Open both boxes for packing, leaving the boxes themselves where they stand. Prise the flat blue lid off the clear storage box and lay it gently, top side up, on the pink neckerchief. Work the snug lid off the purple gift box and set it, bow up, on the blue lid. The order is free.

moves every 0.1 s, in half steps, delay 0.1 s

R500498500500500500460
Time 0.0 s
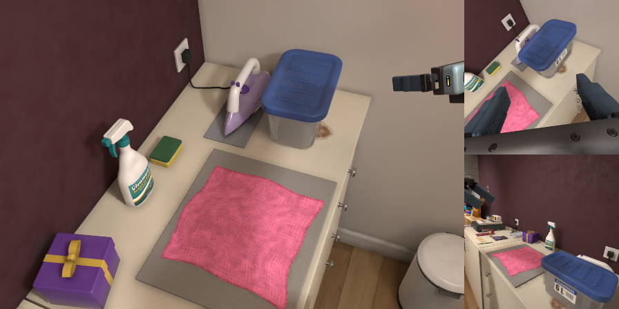C547 R588642428456557570589516543094e588602279

R491504509500494498460
R476516523500486496460
R461530540500478494460
R449538551499472490460
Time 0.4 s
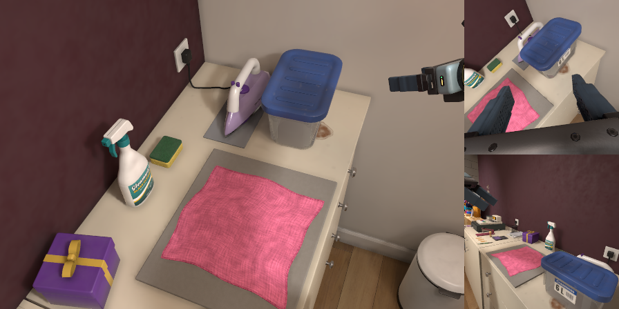C547 R585645431453558567586514549078e589601282

R442544558499468490468
R440546560501468490500
R442548558501468490500
R440552556499468490500
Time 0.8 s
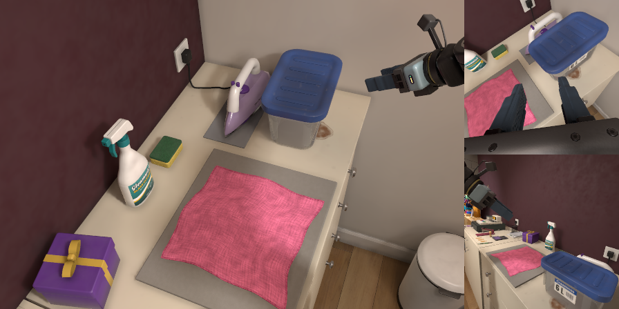C547 R573655443443562555574508567042e593596300

R442556556499470490500
R444556557501472492500
R446558555501472492500
R448562553501474492500
